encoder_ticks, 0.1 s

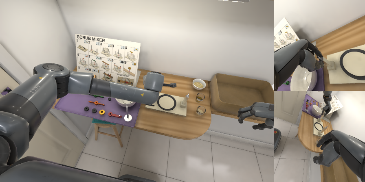R joints -62 128 9 97 11 38 57, 445 -400 184, 0 -1 -100, 47 88 -1, 35, tips 17 21 123, 26 72 125, 6 73 124, -13 41 67. L joints 61 35 -88 95 27 -75 107, 594 28 117, 2 -1 -100, -96 -29 -2, 1, tips 16 -35 124, 25 -60 125, 6 -45 63, -14 -43 56. Torso joints 804. Base. Head 11 53. Camera 123 14 711, 59 12 -80, 20 -98 0
1342,3506,2156,3154,2170,2484,2698,35,17,21,123,26,72,125,6,73,124,-13,41,67,2747,2451,1045,3133,2350,1200,3262,1,16,-35,124,25,-60,125,6,-45,63,-14,-43,56,804,0,0,2048,2178,2648

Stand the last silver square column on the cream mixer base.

1342,3506,2156,3154,2170,2484,2698,35,17,21,123,26,72,125,6,73,124,-13,41,67,2747,2451,1045,3132,2350,1200,3262,2,16,-34,124,25,-61,125,6,-45,63,-14,-43,56,804,0,0,2048,2177,2647
